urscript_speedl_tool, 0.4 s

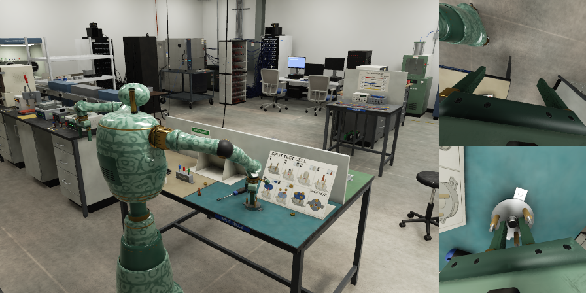R 183 902 1724, 0 100 -1, -19 -1 -98, 26. L -921 652 2183, 0 100 0, -76 0 65, 110. Base. Camera 1839, 0 31 95, 100 1 0

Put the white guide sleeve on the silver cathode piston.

speedl(in_tool([-0.016, -0.007, -0.148, -0.02, -0.01, -0.02]), a=5) # right
rq_move(103) # right
speedl(in_tool([0.000, 0.000, 0.000, 0.00, 0.00, 0.00]), a=5) # left
rq_move(0) # left
set_base([0.000, 0.000, 0.000])
